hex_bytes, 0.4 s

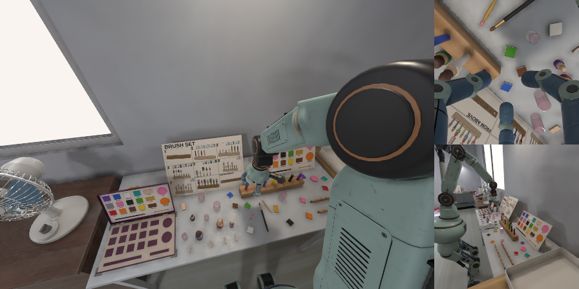R 163 575 357, 1 100 0, -86 1 -51, 41, tips 0 -28 146, 24 14 147, -25 14 146. Base. Camera 730, 0 67 75, 100 0 0

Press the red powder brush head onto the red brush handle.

835CAA9278047FC867B6C800800800800800800800800800800800800
